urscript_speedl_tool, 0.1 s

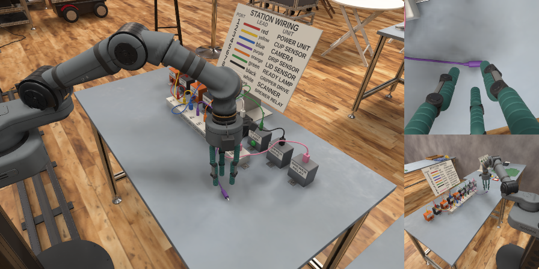R 66 627 586, 3 99 -12, 91 -8 -42, 40. Base. Camera 694, 0 62 78, 100 0 0

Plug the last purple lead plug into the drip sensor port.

speedl(in_tool([0.026, 0.008, 0.110, 0.00, 0.00, 0.00]), a=5)
rq_move(175)
set_base([0.000, 0.000, 0.00])
